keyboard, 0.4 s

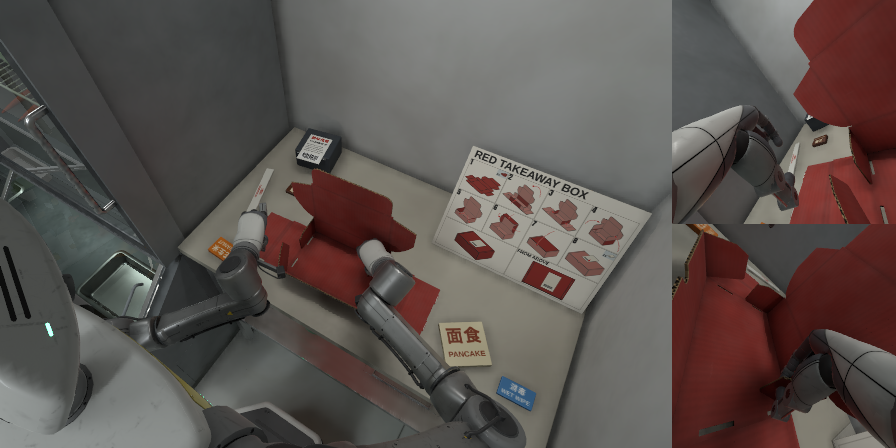R 79 994 559, 15 96 26, -42 -17 89, 0, tips 17 33 121, 21 47 120, 7 49 67, -11 47 60. L -204 899 621, 1 84 55, -1 55 -84, 28, tips 15 -20 122, 17 -81 123, 7 -47 80, -11 -43 72. Base. Camera 1827, -2 82 58, 100 2 0

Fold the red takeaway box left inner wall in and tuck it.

R> f3 L> a42 f34 w10 k11 e2
